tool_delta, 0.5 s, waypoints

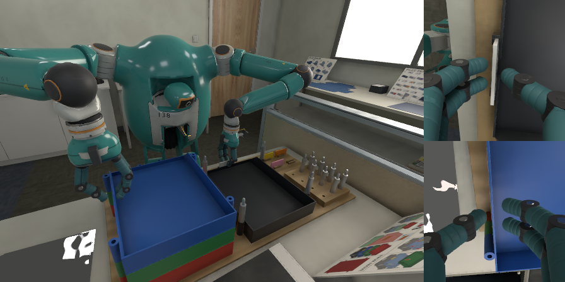R -215 314 352, 5 100 3, 88 -6 46, 16, tips 0 -17 145, 12 16 147, -12 16 147. L 72 469 724, -5 100 7, 46 9 -88, 13, tips 0 16 145, 12 -15 146, -12 -15 147. Base. Camera 516, 1 46 89, 100 -2 0

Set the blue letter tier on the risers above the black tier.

R500500500500500500499t500500500i500500500m500500500 L500498476501500501504t500502500i500498500m500498500
